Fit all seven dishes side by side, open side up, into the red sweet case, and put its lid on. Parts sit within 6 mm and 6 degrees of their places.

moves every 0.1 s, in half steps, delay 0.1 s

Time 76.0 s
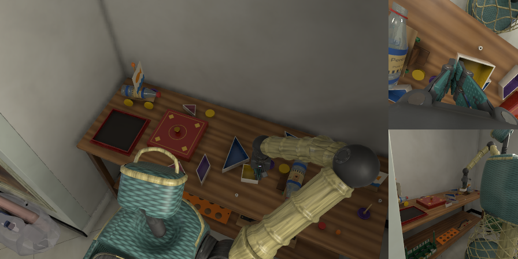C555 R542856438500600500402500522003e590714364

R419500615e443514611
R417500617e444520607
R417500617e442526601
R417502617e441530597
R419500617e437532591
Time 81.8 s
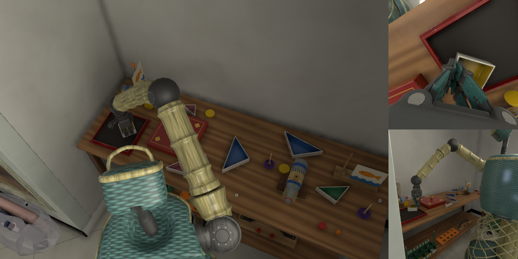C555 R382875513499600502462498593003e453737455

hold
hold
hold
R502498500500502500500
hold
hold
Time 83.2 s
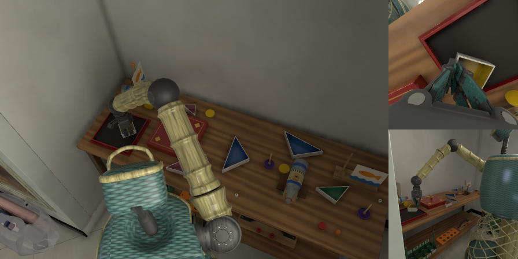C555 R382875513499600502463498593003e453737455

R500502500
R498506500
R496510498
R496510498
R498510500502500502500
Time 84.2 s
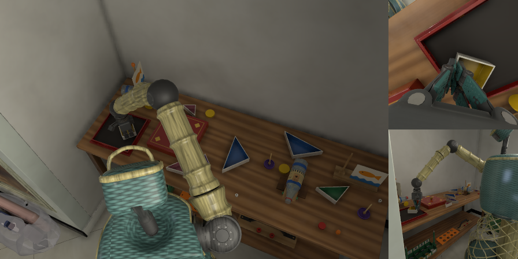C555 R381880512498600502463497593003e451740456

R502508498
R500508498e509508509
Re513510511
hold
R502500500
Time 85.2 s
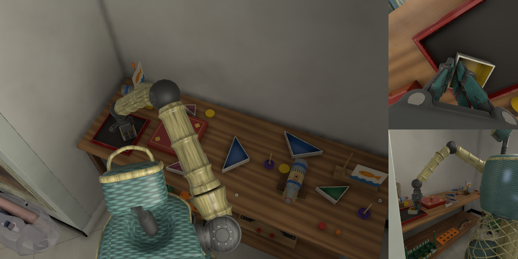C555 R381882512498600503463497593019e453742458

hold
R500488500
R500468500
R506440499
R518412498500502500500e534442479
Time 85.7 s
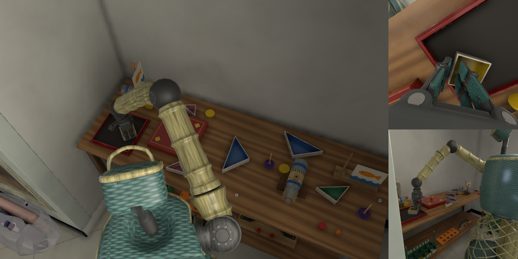C555 R382877512498600503463497593020e453740457

R539404496498504500500e550434477
R565422494498508500500e558436477
R591452490498512498500e566444480
R614480488498516498500e572452485
R628496488498518500500e576458485
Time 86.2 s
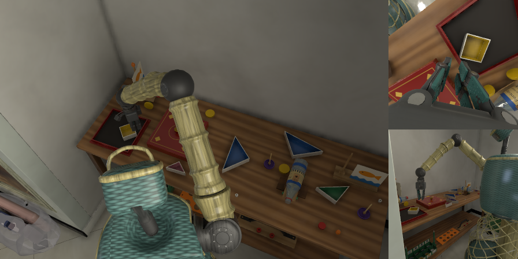C555 R395858511498600503469497595020e467723451

R630500488500516500500e576462485
R632500488500516500500e576466485
R632500488498518498500e576470483
R632500486498518498500e576474483
R632500488498518498500e574474481
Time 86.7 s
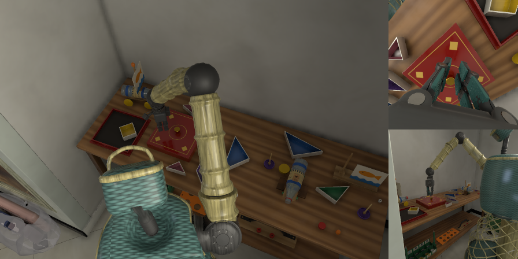C555 R431858508498600502485497599020e488713447

R632500488498518498500e574478479
R630500488498518500500e574482477
R630500486498518500500e574484477
R630498488500516498500e573484475
R630500488500516498500e573488475
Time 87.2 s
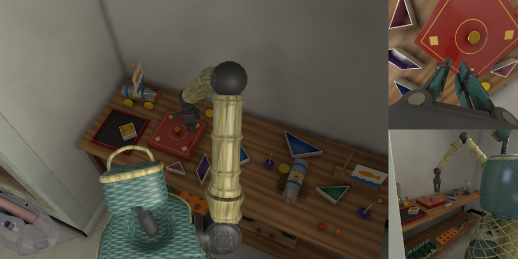C555 R467858505498600502502498600020e510707441

R630500488498518498500e573492473
R630500488498518498500e573494473
R630500488500516498500e573496471
R630498488500516498500e573498469
R630498486498518498500e571502468
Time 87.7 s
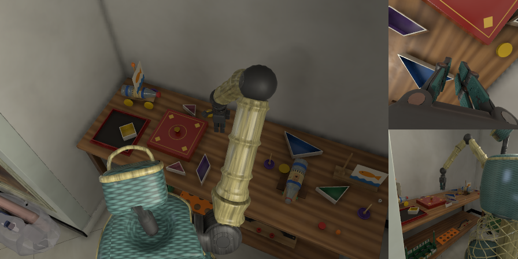C555 R506858501499600502519499598020e532705433

R630498488498518498500e569504466
R630500488498518498500e567508466
R629500490500518498500e565510466
R631498490500516498500e565510466
R632498488500516498500e563514466
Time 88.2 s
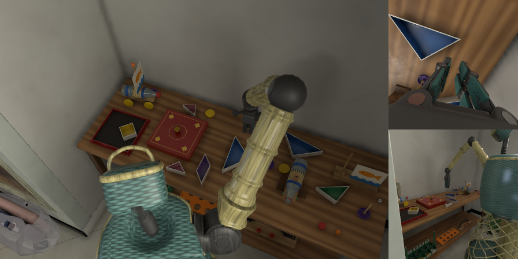C555 R542858498499600501535499594020e553707423

R630498488500518498500e559516465
R629500490498518498500e557520467
R631498490498516498500e557522469
R631504490500516498500e555526473
R629518490500518498500e554534481
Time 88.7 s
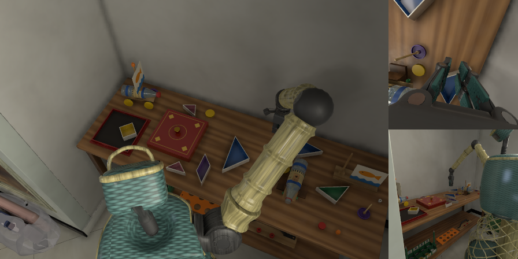C555 R578859495499600500550500587020e571713413

R619538491500516498500e551544495
R605560492500514498500e547554510
R583566494500510498500e539554518
R553552495500506498500e525542516
R528530499500504498500e511524511
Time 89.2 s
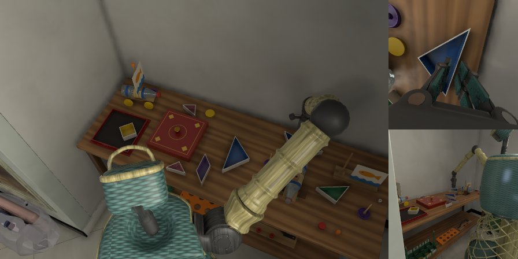C555 R606872493498600500560501580020e586726412

R508508501e501508506
hold
R496496500
hold
R498500502
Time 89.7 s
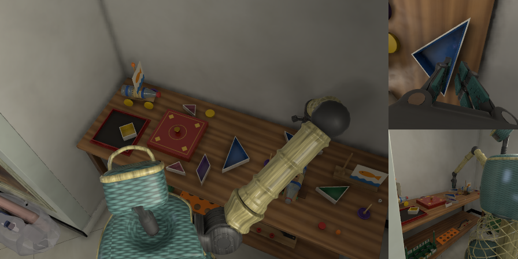C555 R608875492499600500561500579020e587729413

hold
hold
hold
hold
hold
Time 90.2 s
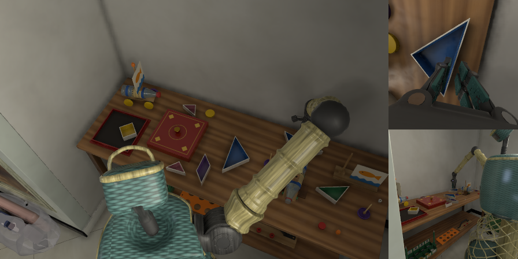C555 R608875493499600500561500579020e587729413

R500498500
R498496500
R498496498
hold
hold
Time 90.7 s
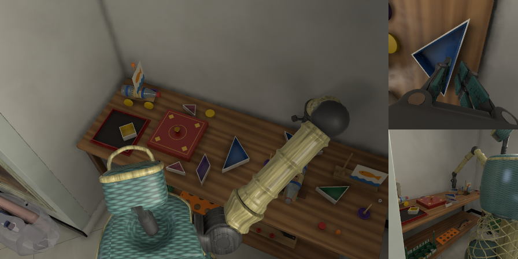C555 R608875493499600500561500579020e587729413

R500512500
R500526500502500500500
R500532500
R500532500
R498524500
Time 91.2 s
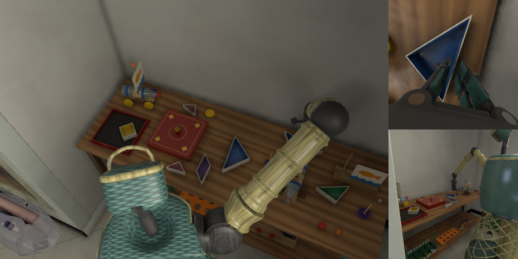C555 R608880493499600501561500579020e588731415

R498516500e506512505
R498506500e506506501
Re502502500
hold
R498498500500500500480
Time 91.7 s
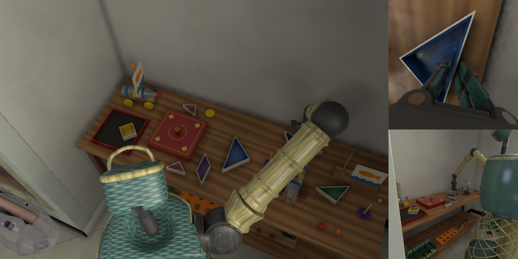C555 R608884493499600501561500579020e589734417

hold
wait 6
R500500500
hold
hold
R500480500
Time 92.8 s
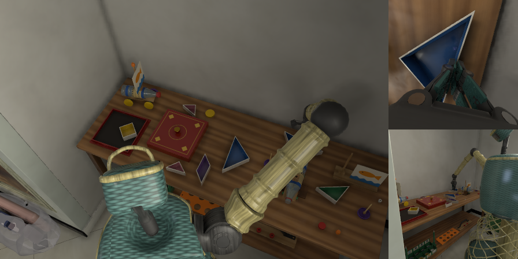C555 R608883493499600501561500579003e589734417

R500458500
R498426500e491460469
R494404499e488450461
R484394503e480446460
R467394507e471446467
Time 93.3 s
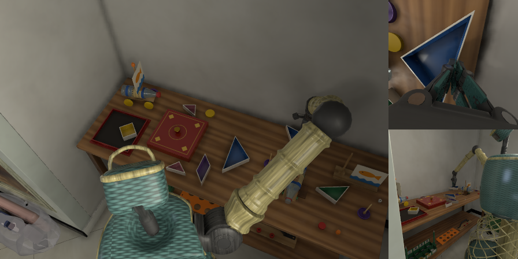C555 R608870493499600501561499579003e587726411

R442396517498498500500e458442476
R418396522e447440485
R389398528498496500500e434438492
R372396532e426438495
R362396535498496502500e424442499
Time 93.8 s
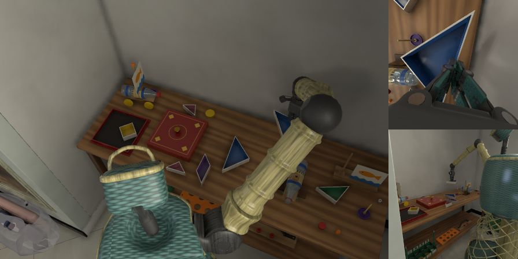C555 R587839498500600501560499580003e574709404

R362398537e426448499
R364420536500496502500e429460507
R362446535500494502500e432472518
R360472537498494502500e433482534
R362490537498494502500e432490544
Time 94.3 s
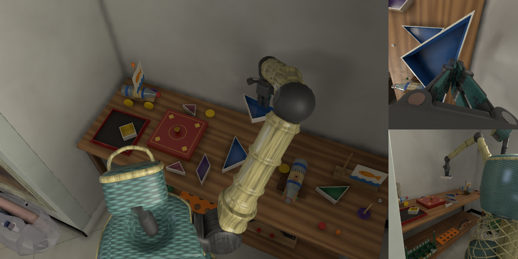C555 R550819508499600500556500583003e553696406

R362498537e432496544
R362500535500496502500e432498544
R362498535500496502500e430500544
R362498535500496502500e428504543
R362500535500494502500e426508543
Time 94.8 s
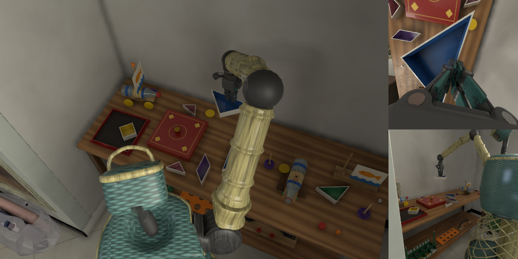C555 R513818517499600499553501585003e533694417

R362500535e426510543
R362500535500496502500
R364498536500496502500
R364498536500496502500e426522541
R364498536500496502500
